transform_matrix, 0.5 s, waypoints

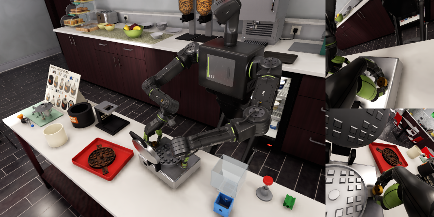R 498 -102 882, 0 2 -100, 84 -55 -1, 18, tips 14 30 124, 24 64 125, 6 63 124, -10 42 56, -22 42 51. L 499 104 887, 0 1 -100, 71 70 1, 20, tips 15 -30 124, 23 -65 125, 6 -65 125, -10 -43 56, -22 -42 51. Base. Camera 991 569 1626, -54 -64 -54, -72 69 -8
right matrix: 0.546 0.838 -0.003 0.498 0.838 -0.546 0.019 -0.102 0.015 -0.013 -1.000 0.882; gripper: 0.018; thumb: 0.014 0.030 0.124; index: 0.024 0.064 0.125; middle: 0.006 0.063 0.124; ring: -0.010 0.042 0.056; little: -0.022 0.042 0.051
left matrix: -0.702 0.712 0.001 0.499 0.712 0.702 0.008 0.104 0.005 0.006 -1.000 0.887; gripper: 0.020; thumb: 0.015 -0.030 0.124; index: 0.023 -0.065 0.125; middle: 0.006 -0.065 0.125; ring: -0.010 -0.043 0.056; little: -0.022 -0.042 0.051
base: 0.000 0.000 0.000

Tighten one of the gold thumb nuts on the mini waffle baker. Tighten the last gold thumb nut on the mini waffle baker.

right matrix: 0.755 0.655 -0.007 0.498 0.655 -0.755 0.013 -0.101 0.003 -0.015 -1.000 0.882; gripper: 0.003; thumb: 0.018 0.046 0.119; index: 0.023 0.056 0.123; middle: 0.006 0.059 0.122; ring: -0.011 0.043 0.056; little: -0.021 0.041 0.052
left matrix: -0.473 0.881 -0.006 0.500 0.881 0.473 0.017 0.104 0.018 0.002 -1.000 0.887; gripper: 0.005; thumb: 0.015 -0.044 0.120; index: 0.022 -0.059 0.123; middle: 0.006 -0.059 0.122; ring: -0.010 -0.044 0.056; little: -0.021 -0.041 0.051
